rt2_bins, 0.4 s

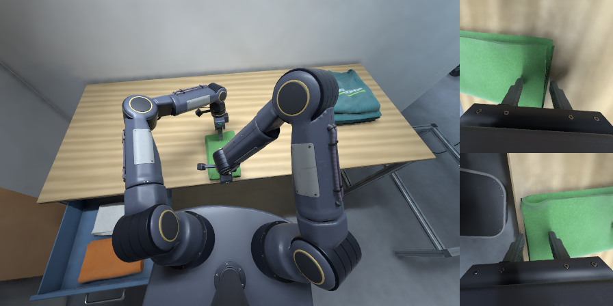R 343 62 835, 22 6 -97, 95 23 22, 45. L 553 108 834, -22 -5 -97, 95 24 -22, 49. Base. Head 6 60. Camera 40 8 1554, 49 5 -87, 10 -100 0

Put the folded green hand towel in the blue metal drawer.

0 129 128 125 128 128 128 150 127 128 123 128 128 128 141 128 128 128 128 128
